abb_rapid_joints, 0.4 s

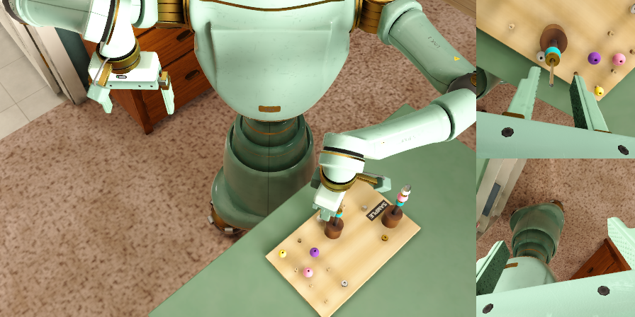R joints 142 50 -98 105 -107 135 -172, 407 -244 350, 0 0 -100, 0 -100 0, 110. L joints 101 33 -89 99 129 -112 -11, 497 135 131, 1 0 -100, 91 -42 1, 35. Torso joints 297. Camera 945 10 1020, -53 -7 -84, -6 100 -5
T_ROB_R: MoveAbsJ [141.5,50.1,-98.3,105.4,-107.0,134.9,-172.2], vmax, fine, tool0;
T_ROB_R: g_MoveTo 110.0;
T_ROB_L: MoveAbsJ [101.0,32.8,-88.6,99.2,128.5,-112.5,-11.4], vmax, fine, tool0;
T_ROB_L: g_MoveTo 34.6;
Set_torso [296.9];

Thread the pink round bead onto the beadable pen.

T_ROB_R: MoveAbsJ [141.5,50.2,-98.2,105.4,-107.0,134.9,-172.2], vmax, fine, tool0;
T_ROB_L: MoveAbsJ [93.4,19.5,-83.2,76.3,121.6,-114.7,-39.6], vmax, fine, tool0;
